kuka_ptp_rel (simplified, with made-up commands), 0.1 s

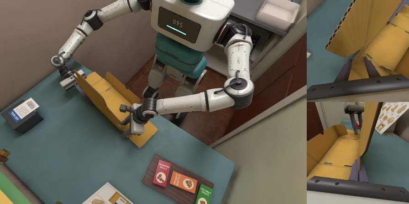R joints 55 48 -65 55 -47 71 -96, 558 -238 22, 13 84 -52, 99 -15 0, 2. L joints 96 21 -116 83 -85 40 9, 583 19 41, 29 -36 -89, -78 -62 0, 49. Torso joints 336. Base. Camera 733 247 794, -42 -23 -88, -57 82 6

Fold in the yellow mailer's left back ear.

R: GRIP(0.4)
L: PTP_REL {A1 1.50, A2 -1.07, A3 -1.50, A4 3.00, A5 -4.27, A6 -0.31, A7 9.11}
L: GRIP(48.5)
